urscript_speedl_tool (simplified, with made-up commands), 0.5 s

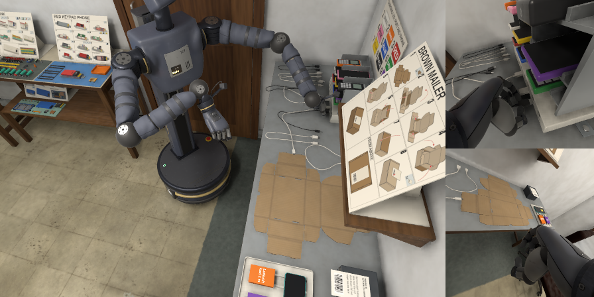R -57 836 746, 0 100 0, 60 0 -80, 12, tips 17 28 106, 17 66 108, 6 44 74, -10 40 66, -22 39 60. L 470 1009 1049, 43 90 -6, -14 0 -99, 4, tips 18 -33 106, 20 -59 109, 7 -45 62, -10 -43 56, -22 -42 51. Base. Camera 1804, -5 77 63, 100 6 0

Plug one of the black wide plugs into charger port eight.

right: speedl(in_tool([0.000, 0.000, 0.000, 0.00, 0.00, 0.00]), a=5)
right: rq_move(222)
right: set_thumb([0.000, 0.000, 0.000])
right: set_index([0.000, 0.000, 0.000])
right: set_middle([0.000, 0.000, 0.000])
right: set_ring([0.000, 0.000, 0.000])
right: set_little([0.000, 0.000, 0.000])
left: speedl(in_tool([0.011, 0.002, 0.006, 0.00, 0.00, 0.00]), a=5)
left: rq_move(255)
left: set_thumb([0.001, -0.012, -0.008])
left: set_index([0.002, 0.011, -0.008])
left: set_middle([0.000, 0.000, 0.002])
left: set_ring([0.000, 0.000, 0.000])
left: set_little([0.000, 0.000, 0.000])
set_base([0.000, 0.000, 0.000])
